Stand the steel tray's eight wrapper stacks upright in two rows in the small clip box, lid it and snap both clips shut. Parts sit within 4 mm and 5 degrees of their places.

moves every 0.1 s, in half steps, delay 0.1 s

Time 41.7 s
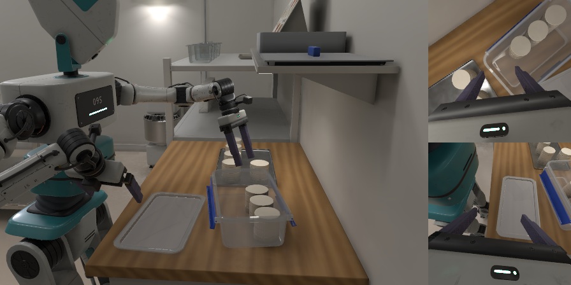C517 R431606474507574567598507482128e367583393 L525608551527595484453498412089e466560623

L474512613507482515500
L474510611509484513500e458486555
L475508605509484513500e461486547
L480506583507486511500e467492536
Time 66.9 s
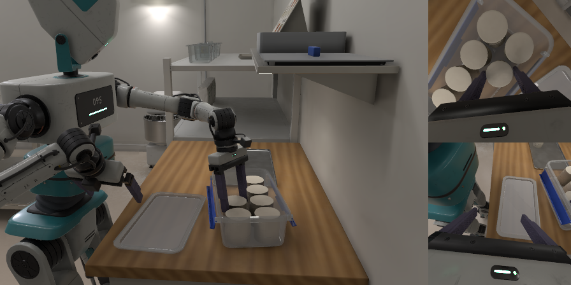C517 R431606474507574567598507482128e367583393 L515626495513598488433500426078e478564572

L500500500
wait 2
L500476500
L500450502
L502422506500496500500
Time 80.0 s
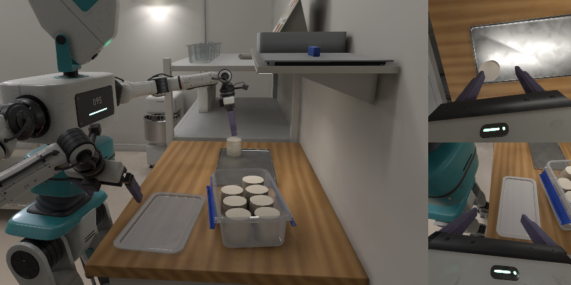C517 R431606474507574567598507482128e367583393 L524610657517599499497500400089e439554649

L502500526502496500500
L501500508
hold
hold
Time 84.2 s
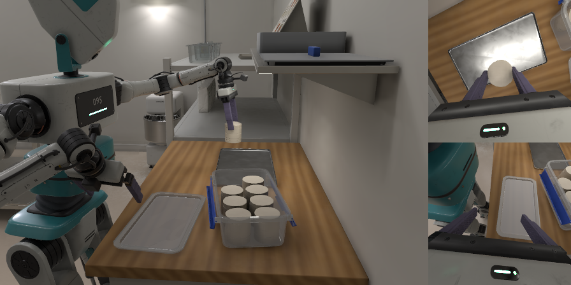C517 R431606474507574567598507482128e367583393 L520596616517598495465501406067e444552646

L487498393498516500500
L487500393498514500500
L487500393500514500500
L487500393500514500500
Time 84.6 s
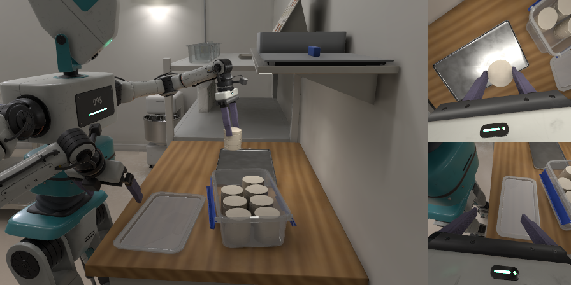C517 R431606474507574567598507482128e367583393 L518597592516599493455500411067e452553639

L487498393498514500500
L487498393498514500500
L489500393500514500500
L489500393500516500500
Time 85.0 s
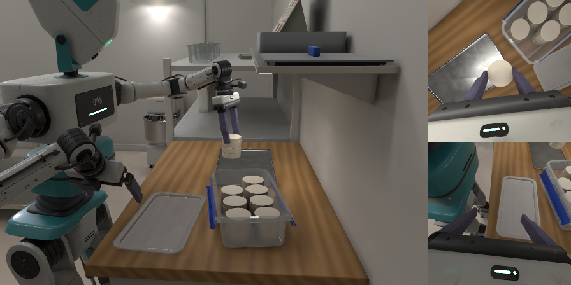C517 R431606474507574567598507482128e367583393 L516597568514599491445500416067e463555628

L487500393498516500500
L487500395498514500500
L489498401498512498500
L491498421500510498500
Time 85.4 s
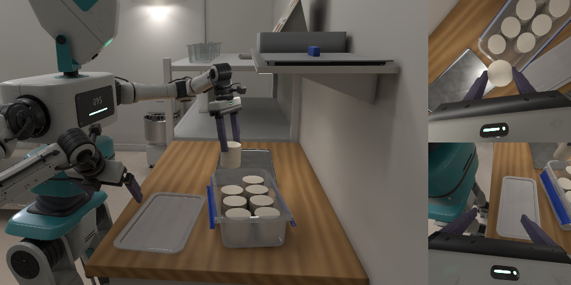C517 R431606474507574567598507482128e367583393 L514598545513599489436500423067e472555613

L492498445500508500500
L496498474
hold
hold
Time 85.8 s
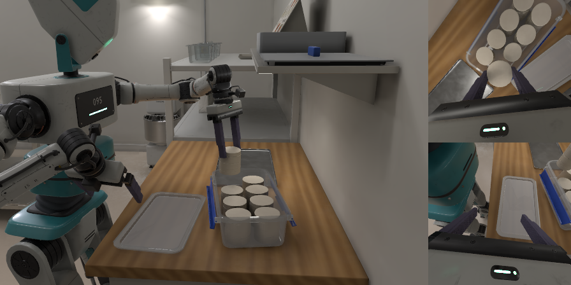C517 R431606474507574567598507482128e367583393 L513598535513599489433500426067e474555607

hold
hold
L498520500
L498546500
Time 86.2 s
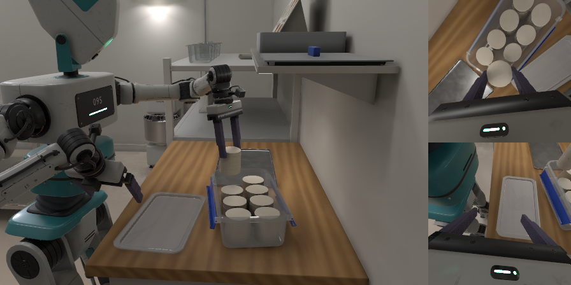C517 R431606474507574567598507482128e367583393 L513598535513599489433500426067e474556607

L500576502e493530512
L498592500e491534513
L498586500
L498566500
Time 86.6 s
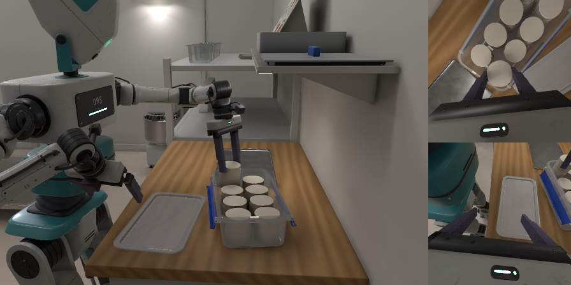C517 R431606474507574567598507482128e367583393 L513616535512599489433500426067e473563610

L498544500
L500532500498500500512
L500516500
hold
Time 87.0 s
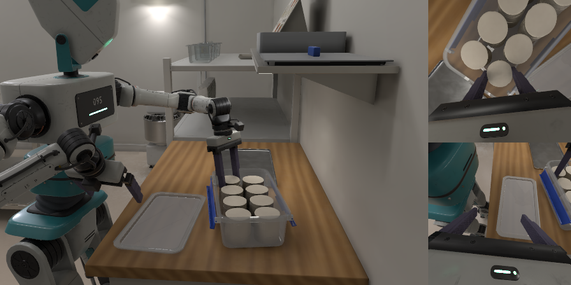C517 R431606474507574567598507482128e367583393 L513625535513598488433500426067e472566610

hold
hold
hold
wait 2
R500520500500500500460 L500480500
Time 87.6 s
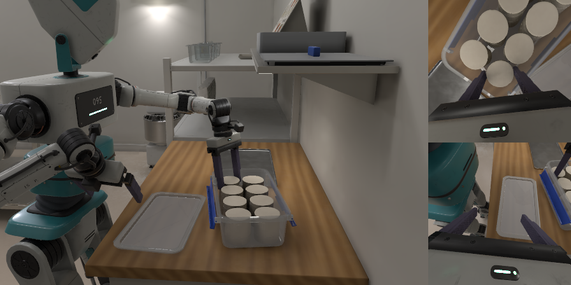C517 R431606474507574567598507482128e367583393 L513626535513598488433500426079e472566610

R500542500500500500460 L500458500
R500566500500500500460 L500436500502504498500
R502580500 L498426500502510500500
R500570500 L492436497502520500500
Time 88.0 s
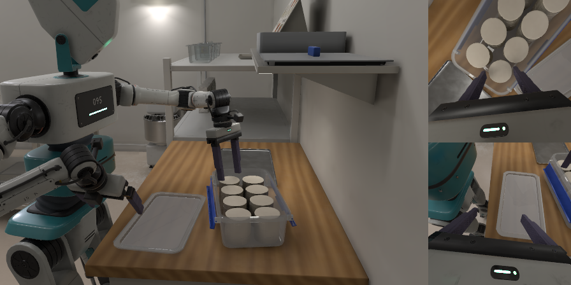C517 R431619475506573568598507483113e362587395 L513613535513598488430500428079e473561610

R500548500498502500460 L484456497504530498460
R500524500498502500460 L468472496504534498460
R500506498498500500463 L456482493504534500460
L447496490504534500500
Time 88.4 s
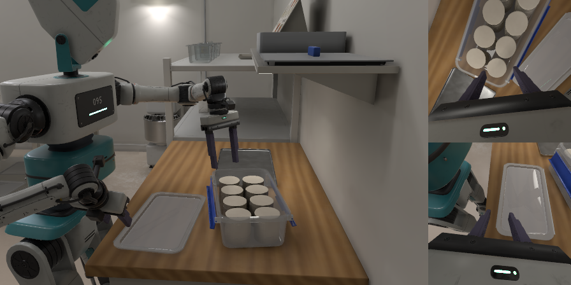C517 R431626475507574567598507482036e360588396 L506606534511599488415503447075e473558610

L441508488504534498461
L443518490504534498500
L451524491504534500500
L460530493504534500500
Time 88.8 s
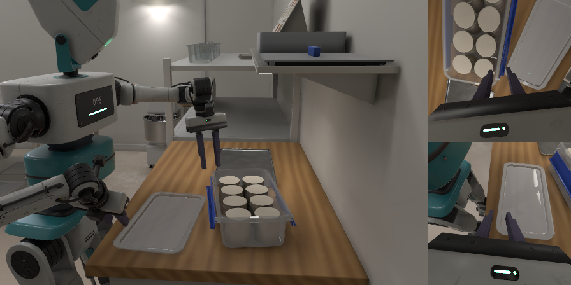C517 R431626474507574567598507482036e360588396 L494609531509599489404506471036e473560610

L468534494504534500500
L478538496504534500500
L486544497504534500500
L492550497502534500500
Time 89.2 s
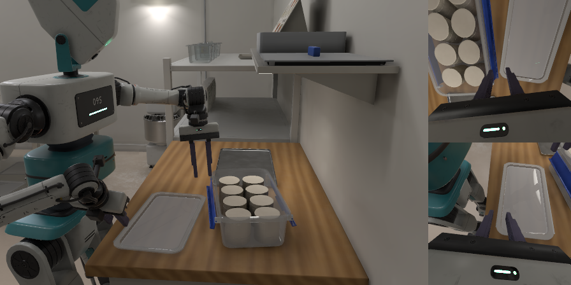C517 R431626474507574567598507482036e361588396 L489617530507599490400506497036e472563610

L496552500502532498500
L500542502502524498500
L500530502502516500500
L502516500502508500500
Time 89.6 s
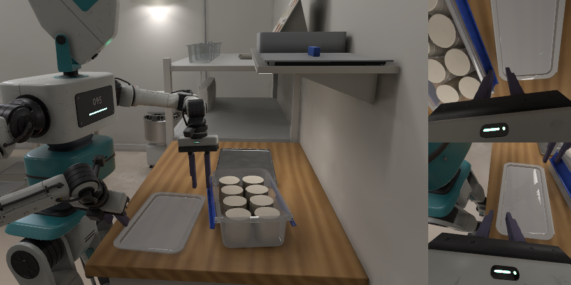C517 R431625474507574567598507482036e361588396 L488626530505599490402507517036e471567610

hold
L504504500500500500500
hold
hold
R500520500 L492500505500494500500
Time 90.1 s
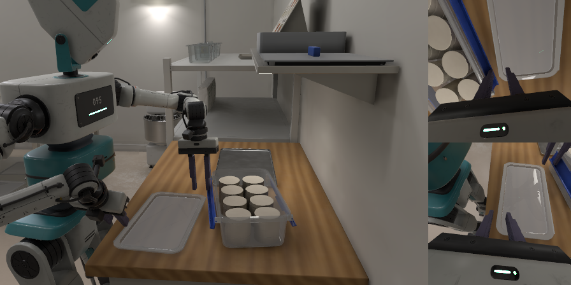C517 R431626474507574567598507482036e361588396 L488627530505599491402507519036e472567610

R500538500 L481498511500488500500
R500546502 L473498512498484500500
R500544502 L471498514498484500500
R500536500 L473502514500486500500
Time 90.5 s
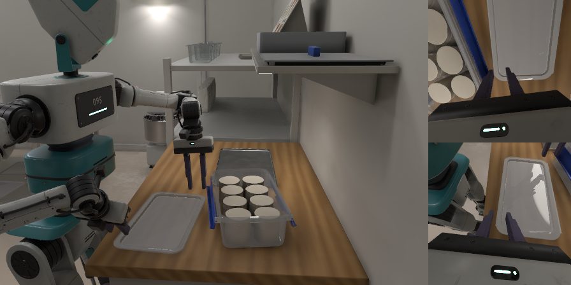C517 R431635475507574567598507482036e359591398 L483627533507599490401508508036e470567614

R500524500 L477504510502488500500
R500514500 L485502507
L496500502500498502500
L500500500
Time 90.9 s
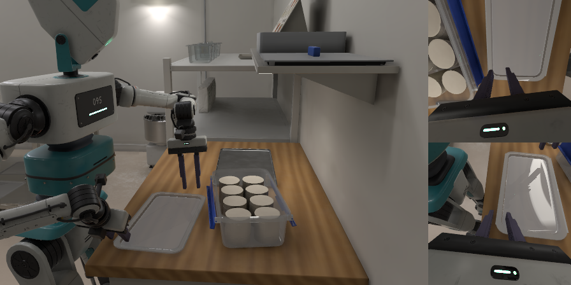C517 R431638475507574567598507482036e358592399 L480627534507599491400507503036e469568615

R500502498500500500464
hold
hold
hold
hold
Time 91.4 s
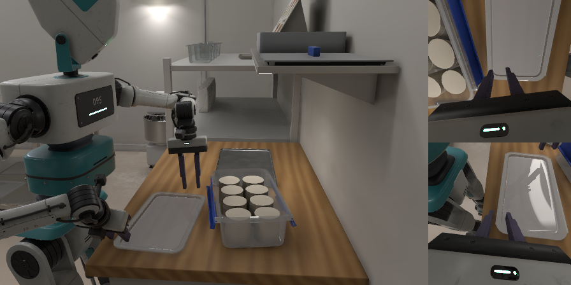C517 R431638475507574567598507482036e358592399 L480627534507599491400507503036e469568615

hold
hold
hold
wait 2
R500502498500498502500
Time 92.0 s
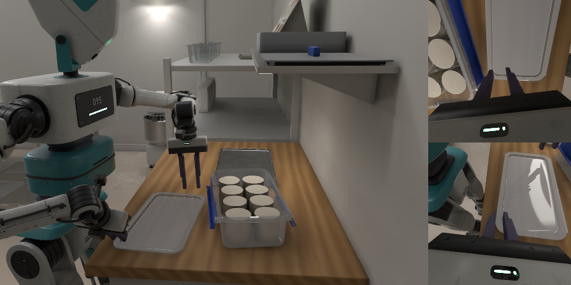C517 R431638475507574567598507482019e358592399 L480627534507599491400507503036e469568615

R500500494500494502500
R499502490500490502500
R499502488500486502500
R501500486500486502500
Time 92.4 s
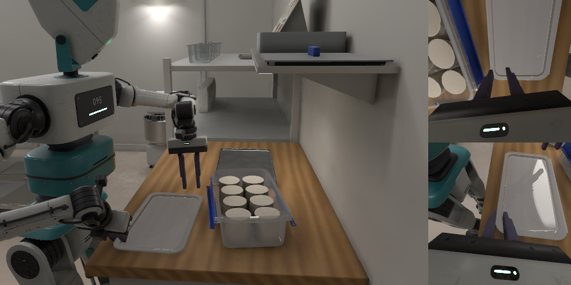C517 R431638473502574567599507489019e360592399 L480627534507599491400507503036e469568615

R501500488500488502500
R501500490500490502500
R500502494500492500500
R500502498
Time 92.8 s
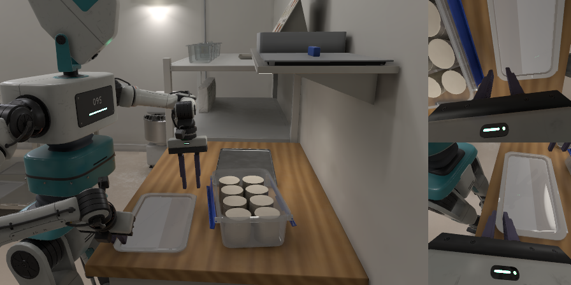C517 R432638470497574567600506497019e363593399 L480627534507599491400507503036e469568615

hold
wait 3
L502520500
L502540498
L502546498500502500500
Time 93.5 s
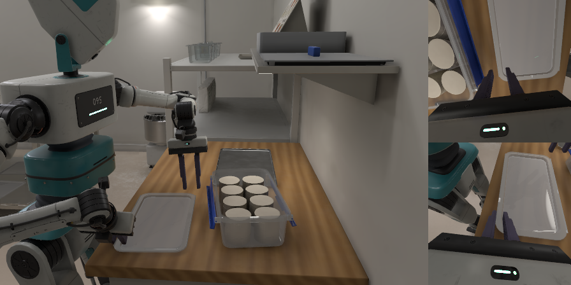C517 R432638470497574567600506497019e363593399 L480630534506599491400507503036e469570615

L502542498
L500536498
L500524500
L500512500
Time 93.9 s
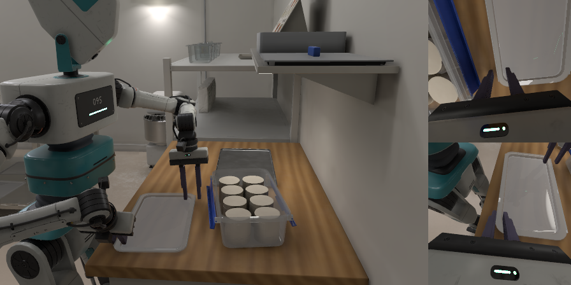C517 R432638470497574567600506497019e363593399 L480639534506599491400507504036e468573614

L502504500
hold
L500500500500500498464
hold
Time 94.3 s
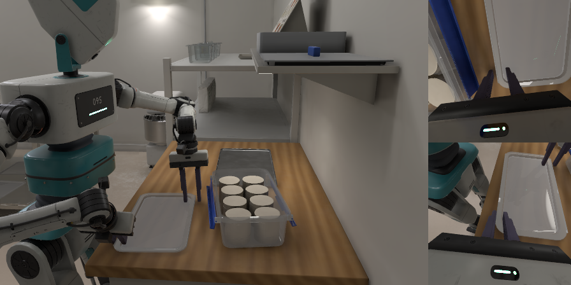C517 R432638470497574567600506497019e363593399 L480640534507599491400507504036e468573614

hold
hold
hold
L500502500
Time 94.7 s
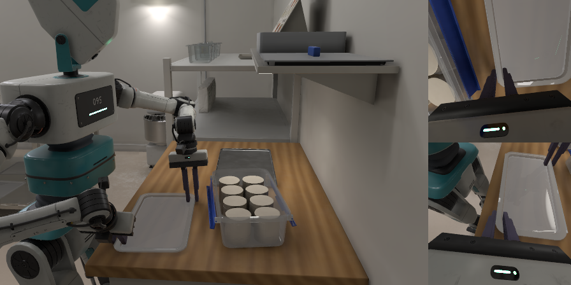C517 R432638470497574567600506497019e363593399 L480640534507599491400508504019e468573614

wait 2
R500484500 L500484500
R500464498 L500464500
R500440498498498502500 L500440500500498500500e510466501
R500426498 L498424502
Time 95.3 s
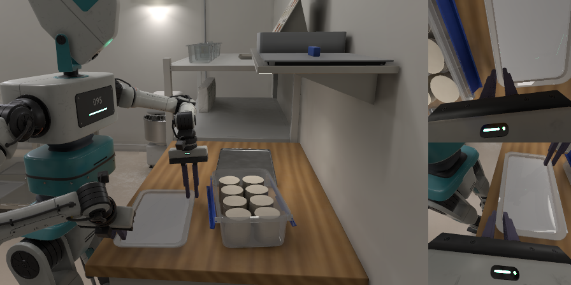C517 R432631470497574567600507498019e365591397 L480632534507599491400507503019e469570615

R500420500e523484488 L500416502
R502420498500498502500e529488490 L502418500
R514422497e547492493 L512420501500498500500
R530428498 L528428502
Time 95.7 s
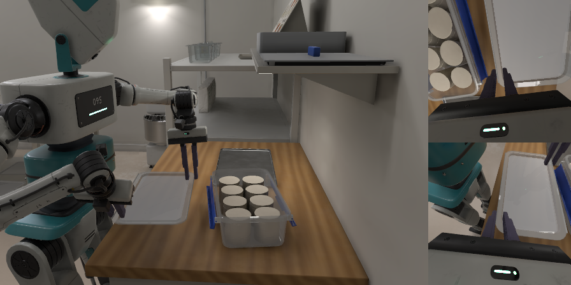C517 R433613470496574567600506499019e372588395 L481614534507599492400507502019e471561613

R558452500502498502500 L556452504498498500500
R584478500 L580478505498498500500
R596494501500498500500 L594494504498498500500
R598500501500498500500 L596500505498498498500
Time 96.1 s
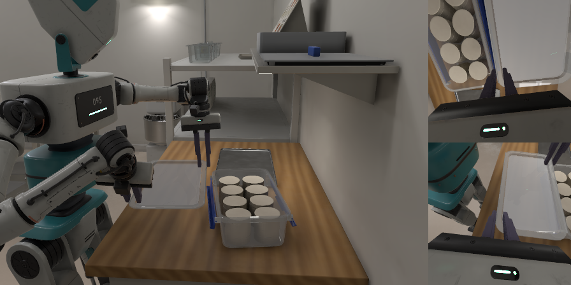C517 R450606470494574567600507501019e392591399 L496608535506599492400506501019e472558612

R596502501 L596500505
R596504503e576484525 L596502505500498496500
R598506501500498498500e574476525 L594504504500496496500
R598504499500498498500 L594504504
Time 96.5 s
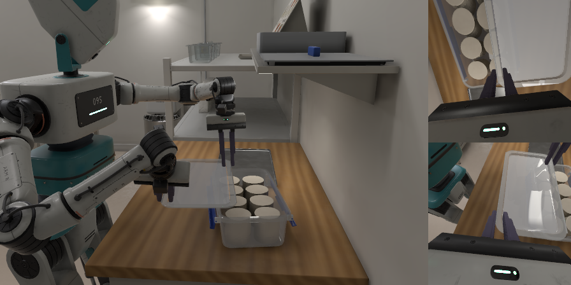C517 R471606471493574567600507502019e411588406 L516608537505600491400505499019e475557606

R598504501 L596502505
R596504501 L594502504500496496500
R592504500500498500500 L590502504
R586502502 L584502506
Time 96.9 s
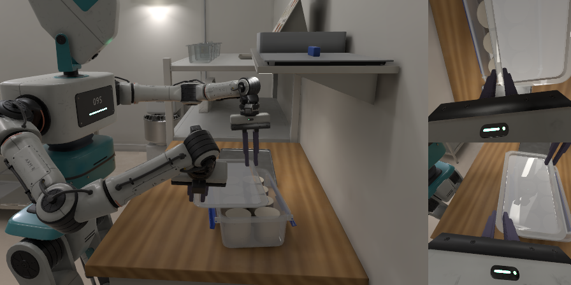C517 R492607472492574567600508504019e427581416 L536608538504599491400504498019e478554594

R566504501 L566500505500498494500
R544504499 L544500503
R522502500 L524500502502498494500
hold
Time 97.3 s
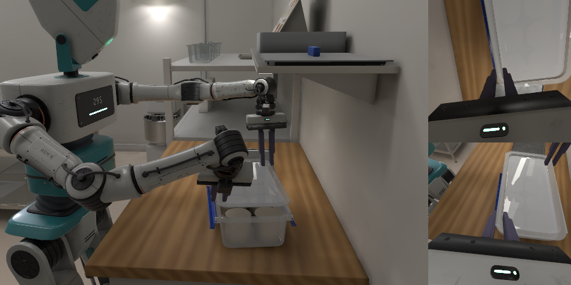C517 R502607472492574567600507505019e435576423 L546609539505599491400505497019e479552585

hold
hold
hold
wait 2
R500514498 L502512500
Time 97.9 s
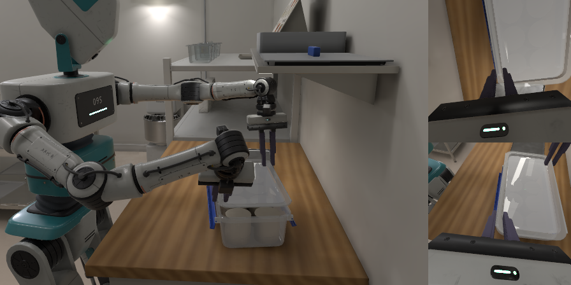C517 R503607472492574567600507505019e435576423 L546609539506599491400506497019e479552585

R500526498500500502500 L500524500
R500528498 L500528500
R498524500 L502524500
R498520500 L502522500
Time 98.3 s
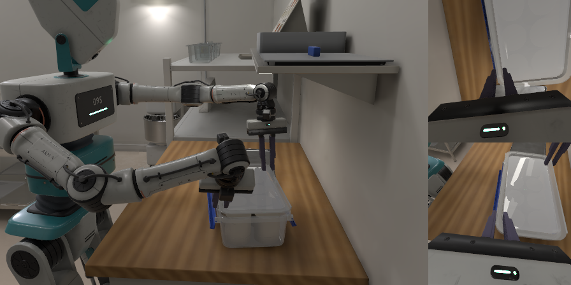C517 R503613472492574567600507505019e435578424 L546614539506599491400506496019e479555585

R498518500500500500510 L502518500500500496510
R500510500 L502510502
R498502500500500502500
hold
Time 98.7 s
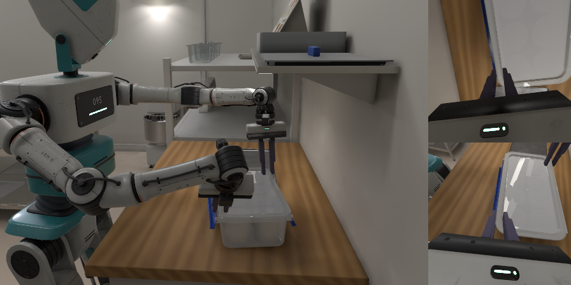C517 R503615472492574567600506505019e434579424 L546617539507599491400507496029e479556586

hold
L500502498
hold
hold
R500484500500500500500 L500484498496498500500
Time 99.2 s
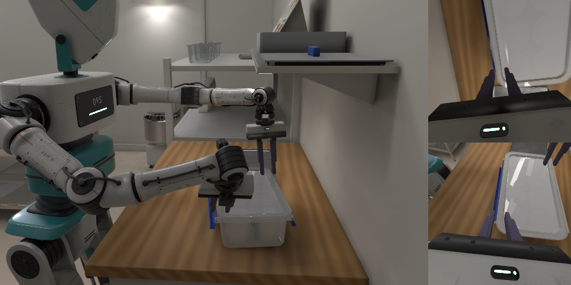C517 R502615472492574567600507505029e434579424 L546617539508599492400507496029e479556586

R498468496502500500500 L502468498492498499500
R484466475506500496500 L507466509480496499500
R465480454510500495471 L513476519468492500471
R458496445510500495500 L520490531464492500500
